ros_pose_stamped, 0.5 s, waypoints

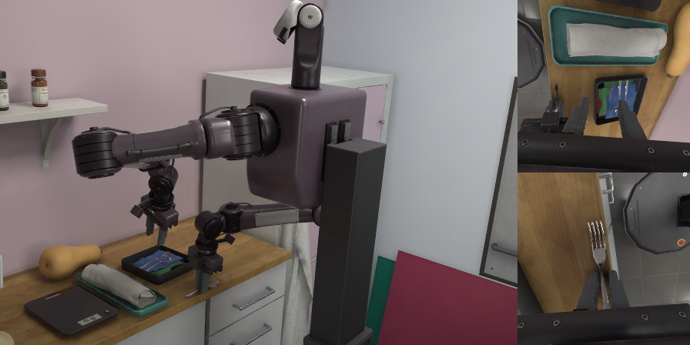R 346 40 894, 9 0 -100, -99 8 -9, 14. L 416 164 1073, 35 -17 -92, 94 3 35, 40. Base. Camera -739 1156 1708, 60 -75 -27, -77 -64 6
right_pose: {position: {x: 0.3463, y: 0.0404, z: 0.8944}, orientation: {x: -0.678, y: 0.734, z: -0.029, w: 0.034}}
right_gripper: {position: 0.0143}
left_pose: {position: {x: 0.4164, y: 0.1642, z: 1.0734}, orientation: {x: 0.695, y: 0.692, z: 0.063, w: 0.187}}
left_gripper: {position: 0.0395}
base: {forward: 0.0000, left: 0.0000, turn_left: 0.000}

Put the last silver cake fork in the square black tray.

right_pose: {position: {x: 0.3474, y: 0.0398, z: 0.8944}, orientation: {x: -0.678, y: 0.734, z: -0.032, w: 0.037}}
right_gripper: {position: 0.0133}
left_pose: {position: {x: 0.4165, y: 0.1642, z: 1.0734}, orientation: {x: 0.695, y: 0.692, z: 0.063, w: 0.187}}
